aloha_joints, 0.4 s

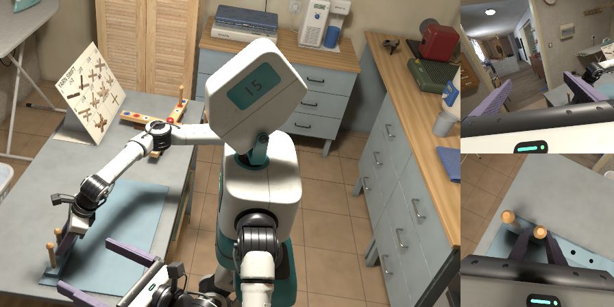R joints 87 -3 -90 63 -114 73 57, 607 87 57, 42 10 -90, 22 -98 0, 36. L joints -5 56 64 123 -77 69 -16, 417 404 406, 90 -43 -7, -44 -89 -10, 128. Torso joints 354. Base. Camera 223 953 1151, -7 -79 -61, -99 -1 13
[-0.096, 0.973, 1.113, 2.155, -1.352, 1.200, -0.277, 1.00, 1.511, -0.056, -1.576, 1.094, -1.994, 1.281, 0.988, 0.28, 0.354, 0.000, 0.000, 0.000]

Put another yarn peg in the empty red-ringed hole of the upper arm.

[-0.095, 0.973, 1.113, 2.154, -1.352, 1.200, -0.277, 1.00, 1.511, -0.055, -1.576, 1.096, -1.995, 1.281, 0.989, 0.00, 0.354, 0.000, 0.000, 0.000]
